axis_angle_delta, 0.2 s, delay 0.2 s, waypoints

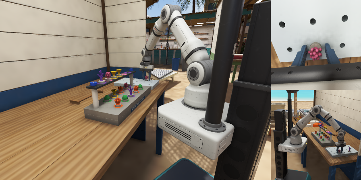R 614 -129 39, 0 0 -100, 87 50 0, 43. Base. Camera -263 633 314, 77 -56 -31, -59 -80 -2

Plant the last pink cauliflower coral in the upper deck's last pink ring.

position: 0.0 0.0 0.0; rotation: 0.00 -1.00 -0.10 0.3
base: -0.1 0.0 0.0
